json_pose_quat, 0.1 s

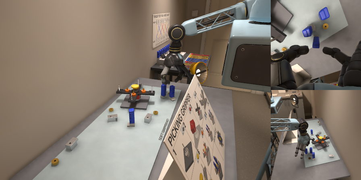R 424 -371 120, 1 1 -100, -53 -85 -1, 38, tips 0 -32 158, 30 125 157, 0 30 160, -30 124 157. Camera 173 515 505, 44 -79 -43, -88 -47 -4
{"arm": {"position": [0.424, -0.371, 0.120], "rotation": [0.006, -0.961, 0.276, -0.005], "gripper": 0.038, "thumb": [0.000, -0.032, 0.158], "index": [0.030, 0.125, 0.157], "middle": [0.000, 0.030, 0.160], "ring": [-0.030, 0.124, 0.157]}}

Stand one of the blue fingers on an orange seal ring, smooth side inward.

{"arm": {"position": [0.423, -0.371, 0.110], "rotation": [0.002, -0.961, 0.278, -0.002], "gripper": 0.039, "ring": [-0.030, 0.123, 0.158]}}
